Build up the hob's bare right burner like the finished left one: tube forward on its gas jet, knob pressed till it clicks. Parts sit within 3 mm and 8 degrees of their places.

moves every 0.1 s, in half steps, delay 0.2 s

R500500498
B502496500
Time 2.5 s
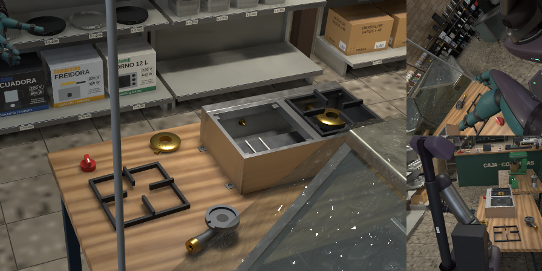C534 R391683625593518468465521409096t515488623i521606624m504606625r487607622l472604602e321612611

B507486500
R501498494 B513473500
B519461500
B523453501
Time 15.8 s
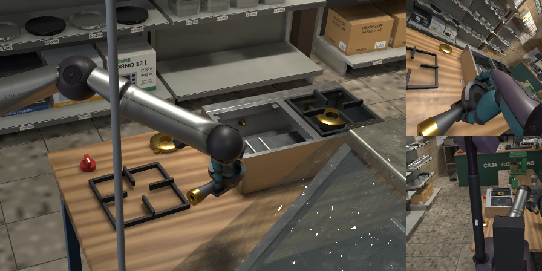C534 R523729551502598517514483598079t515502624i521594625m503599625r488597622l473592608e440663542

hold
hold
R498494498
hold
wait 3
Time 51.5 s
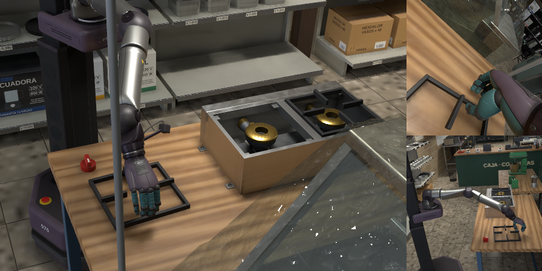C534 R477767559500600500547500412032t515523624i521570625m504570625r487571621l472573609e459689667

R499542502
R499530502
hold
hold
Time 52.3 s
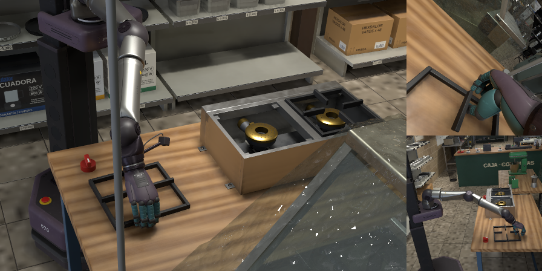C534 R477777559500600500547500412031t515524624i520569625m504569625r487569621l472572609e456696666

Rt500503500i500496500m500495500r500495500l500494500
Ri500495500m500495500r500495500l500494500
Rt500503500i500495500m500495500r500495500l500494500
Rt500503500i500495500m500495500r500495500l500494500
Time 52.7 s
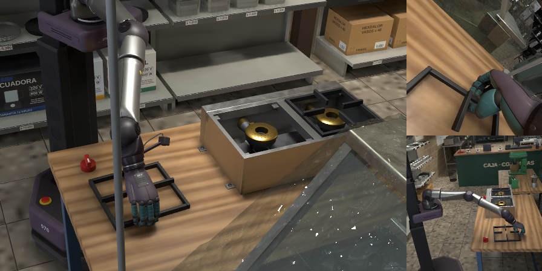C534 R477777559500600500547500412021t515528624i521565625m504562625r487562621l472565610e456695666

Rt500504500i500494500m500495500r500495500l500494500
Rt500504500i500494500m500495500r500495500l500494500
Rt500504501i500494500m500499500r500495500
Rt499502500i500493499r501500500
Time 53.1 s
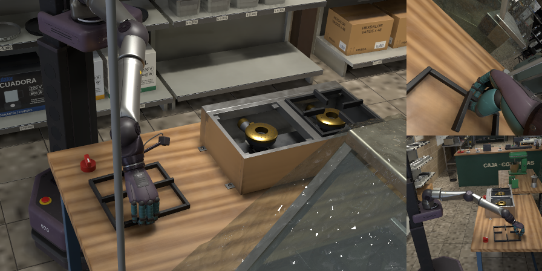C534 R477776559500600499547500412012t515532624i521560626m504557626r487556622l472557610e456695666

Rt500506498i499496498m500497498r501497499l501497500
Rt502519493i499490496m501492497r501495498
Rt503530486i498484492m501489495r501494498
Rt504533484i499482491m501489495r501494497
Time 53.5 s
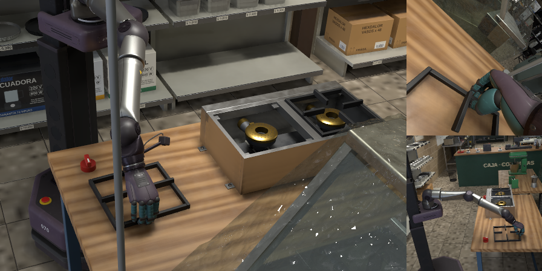C534 R477776559500600499547500412007t515534625i521555626m504556626r487555622l472553610e456695666

R498500504500502500500i499481492m500489495r501494497l500499500
hold
hold
hold
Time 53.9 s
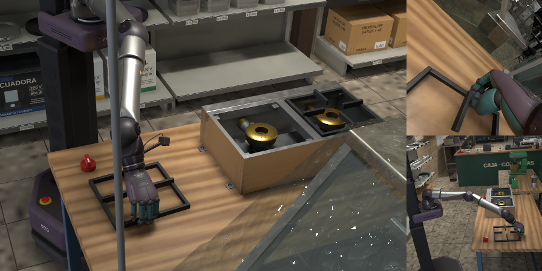C534 R477777559500600499547499412004t516536624i523554625m504555625r488555622l473551610e456696666

hold
R496482507494500495500
R495462511485500490500
R493436514472500484500
R491414522464500482500
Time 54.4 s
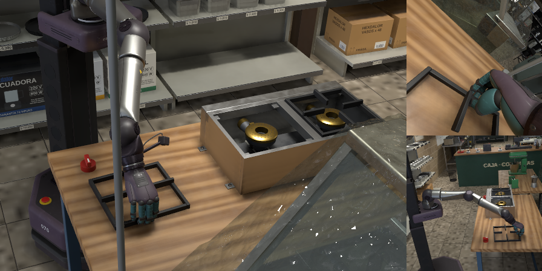C534 R477776559501600498547498412004t516535624i523554626m503554626r488555622l473550610e457695666

R487410529461502480500
R485408537459502479500e534410535
R480412544459500479500
R476414546457500478500
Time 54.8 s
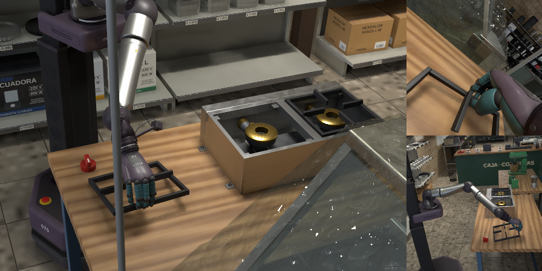C534 R475763562513597478545475415004t516535624i523554626m503554626r488554622l473550610e463678670

R471416548457502478500
R469420552457502478500
R465424559457502478500
R463428564457502478500e525494526
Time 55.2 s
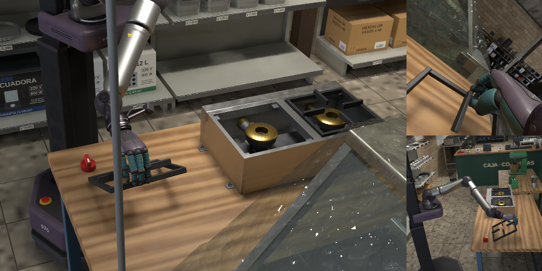C534 R472749569524586455541449424004t516535624i523554626m503554626r488554622l473550610e470668677

R460434569458502476500
R457438575458500476500
R454444582458500476500
R450452589457500478500t504534484i496482491r500496498
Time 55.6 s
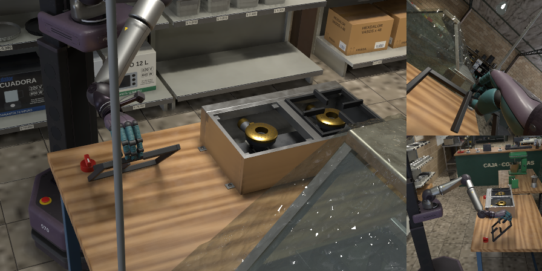C534 R467737579534568436532427439004t516535624i523553626m503554626r488554622l473550610e474666682

R446462596458500476500e500526491
R445468598460500477500
R450464589467500481500
R458450573475500483500
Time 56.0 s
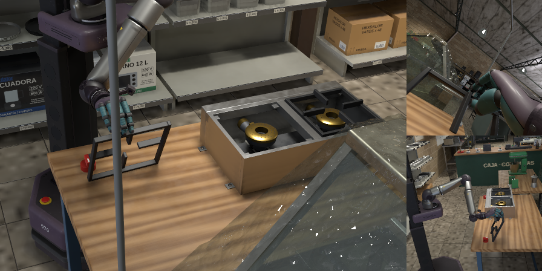C534 R459728593541545421521411460004t516534624i524553625m503553625r487553621l473550610e475667683

R471418548484500487500t503535483r501498500
R484382528490498488500t504537482i496486493m501494497
R491360518496498491500i497489494
R495354518498498490500e497394559
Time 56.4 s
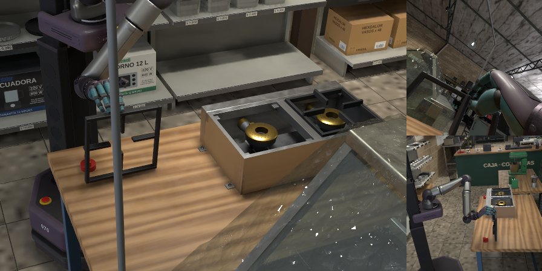C534 R453719604544530415513405473005t515529625i523548623m504551624r488552621l473550610e474667682

R506358523500500491500
R527370532502500492500t507540482i496491496r500497499
R555398546
R582430560504500497500i497491496
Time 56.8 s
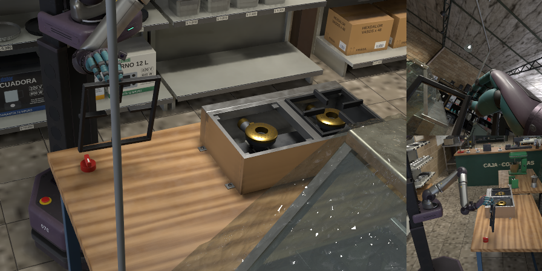C534 R453696607546527415509404475005t514530625i524548623m504551624r488553622l473550610e474649690

R601460570504500500500i499492496
R612478575504500500500t508540481e515452620
R614490576506500501500m501495497
R616494575
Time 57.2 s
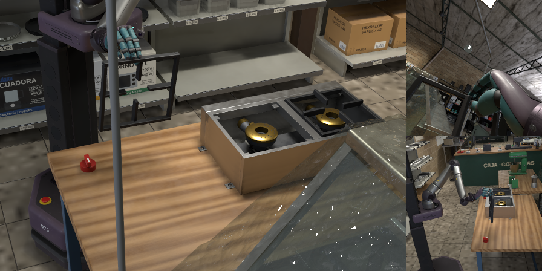C534 R467685616546528416508404473005t514530625i521548624m504551625r487553622l473550610e475634709

R616494575505500503500
R616494577505500503500m500495498
R616494577
R614494576506500501500i499492496
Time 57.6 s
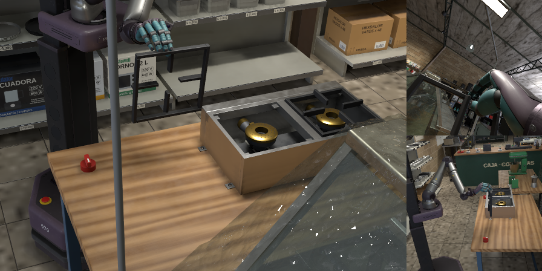C534 R488685628545530416509405470005t515530625i521549624m505551624r488552621l473550610e477628728

R616494575506500501500t508540481
R615494574506500501500r500497499e489494571
R615492574506498501500e491500565
R614494576505498503500m500496498e494504555
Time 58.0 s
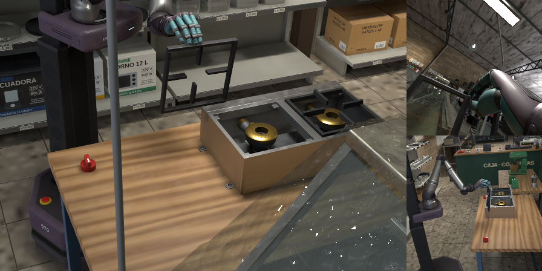C534 R508685641545533417510406468005t515530625i521549623m505551624r488553622l473550610e474624742

R614494576505500503500i499493497r501497499
R609498572506500501500
R587508558
R561518543504500500500
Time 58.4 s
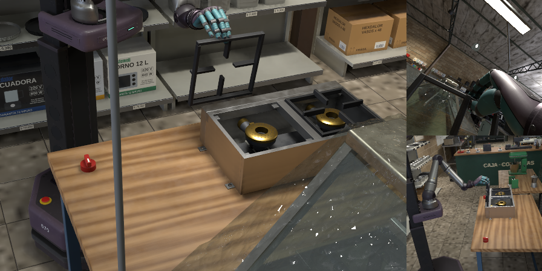C534 R528685653544536418512407466005t515530625i521549624m505551624r487552622l473550610e474624752

R531516523
R511506510
hold
hold
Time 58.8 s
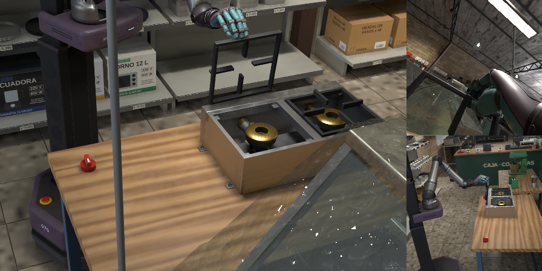C534 R539688660544537418512407464005t516530625i521550624m505551624r488551621l473550610e476628756

Rt507540480
hold
Ri499493497m500496499
R494492499
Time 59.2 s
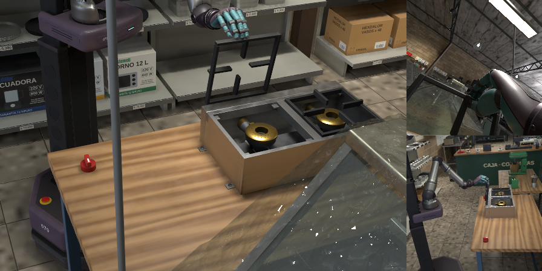C534 R539689660544537418512407464005t515530625i521549624m505552624r488553622l473550610e477628756

hold
hold
hold
hold
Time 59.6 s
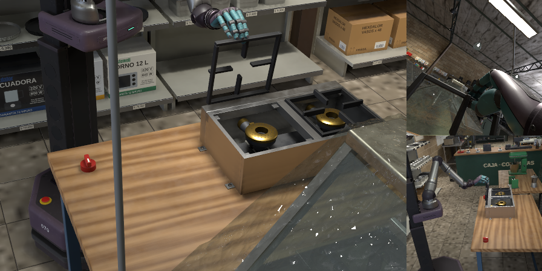C534 R539688660544537418512407464005t516531625i521550624m504552625r488552622l473550610e477628756

R495504504502500501500
R495516506501500503500
R496522503498500508500
R502518492495502511500
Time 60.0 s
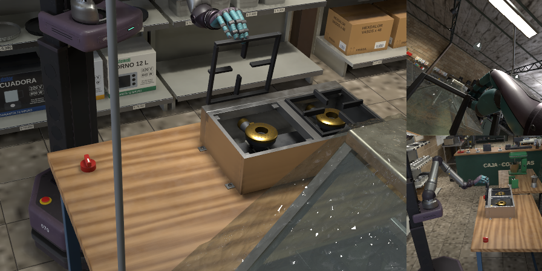C534 R539689660544537418512407464005t516531625i521550624m504552625r488552622l473550610e477628756

R513512466495504509500
R527510442501508507500
R535510423509506509500
R538512414519504512500t506540480
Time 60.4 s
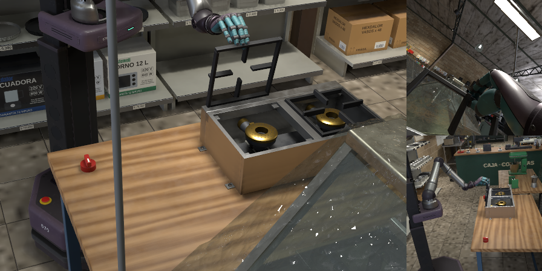C534 R540693657541537416517407467005t517532624i522551625m504552625r488552621l473550610e480632756

R538518409527500514500
R537522406532498516500t506538480i498489495m500494496r500496498
R539530407538498517500
R538536409540500518500
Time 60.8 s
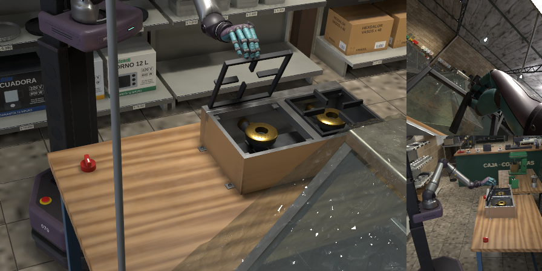C534 R547697642536549420522413457004t517534624i522553625m504553626r488553622l473550610e483634747

R537542411542500519500
R535546414542500519500e521538437
R530548423539500516500e526548446
R527546435536500514500e525550447
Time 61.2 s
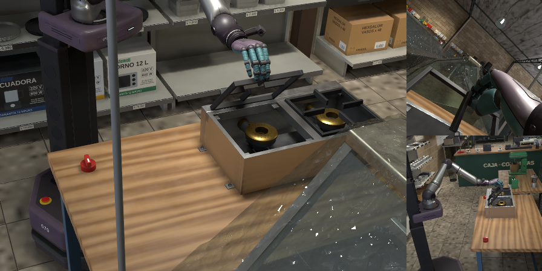C534 R554705627529570434532428438004t517534624i520553625m504553625r487552622l473550610e484636735

R526548446532498512500e507536425
R523550451530498511500e482518390
R521556455530498511500t505537481m501492497e461514361
R517560457531500514500e448522347
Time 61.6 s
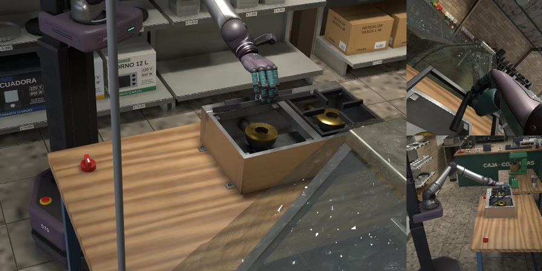C534 R558716616522584451538446425004t517535624i520554625m504553625r487553622l473550610e488643725

R517568459537500516500
R514574464538500517500
R509572469539500516500
R505558478532500512500
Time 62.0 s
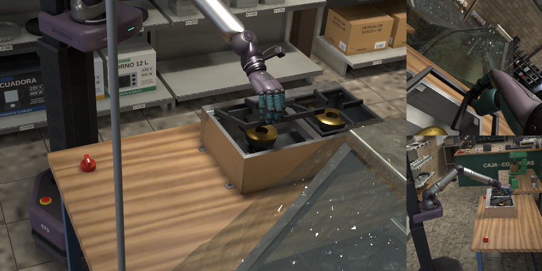C534 R562728609514593467541465416004t517535623i520554625m505554627r487554622l473550610e480647701

R500534487521500506500t504535482i499485494m500490495r501493497
R497512496
hold
R498494504500500500500
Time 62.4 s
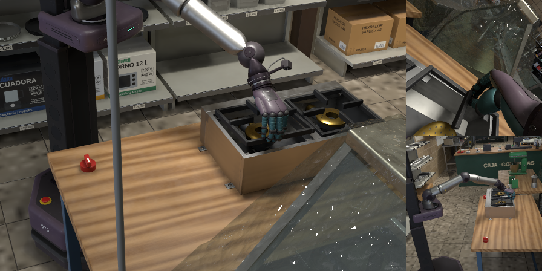C534 R563739606508598484543483412004t517536623i519555626m504555627r487554622l473550610e475661685

R498494504
Rt504534482i501483493m501489494
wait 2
R497512505496498498500
R497528510493496496500
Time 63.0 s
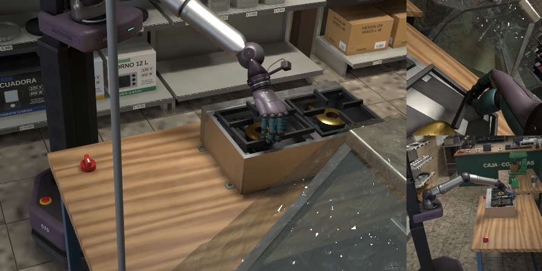C534 R563739606508599485544483412004t517537623i520556626m504555627r486554622l473550610e475662684

R497532510484496492500t503533483
R496526512475498487500
R492518512471500483500e572498593
R491510509472500484500t502532483m501487493r502491496e579514605
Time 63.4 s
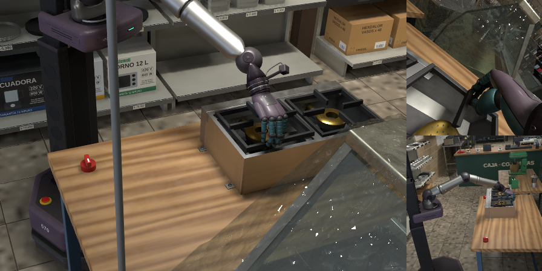C534 R563743606510598481545478413003t517537623i521556626m504555627r486554623l473550610e476662686

R488508505478500486500e574532601
R487510503480502490500t501530484i499480491r502489495e569554594
R487508500484502492500e561566587
R488506492e539556551
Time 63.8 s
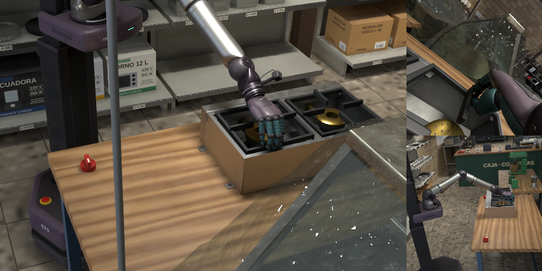C534 R563745607519592466543461419003t517538623i521558627m504556627r486556623l473550610e487662701

R489504486e518538518
Re507524499
R489504490e505518503
R492504503496502500500e509514509
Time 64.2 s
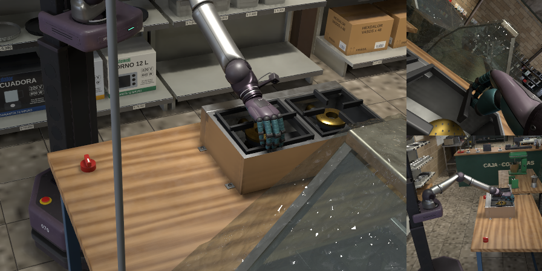C534 R563745606522589461542455421004t518537623i527557626m505555626r486555623l473550610e494669712

R493502510e511512517
Re509510518
R494502508t499531485i493479491r503489495
hold
